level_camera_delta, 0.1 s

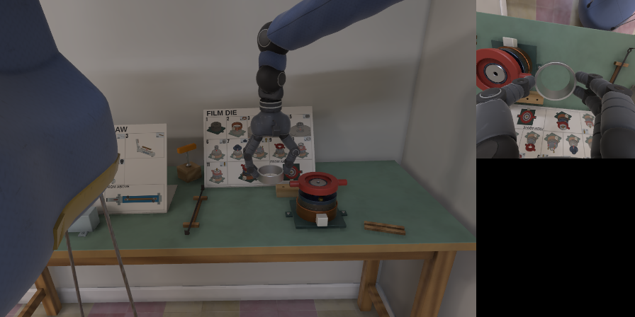R 79 413 848, 0 100 -1, -100 0 -4, 71, tips 0 -49 176, 15 45 178, -15 44 178. Base. Camera 1410, -2 41 91, 100 4 0

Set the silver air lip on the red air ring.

R553500505500501499485t500507499i500495499m500495500 B500500500
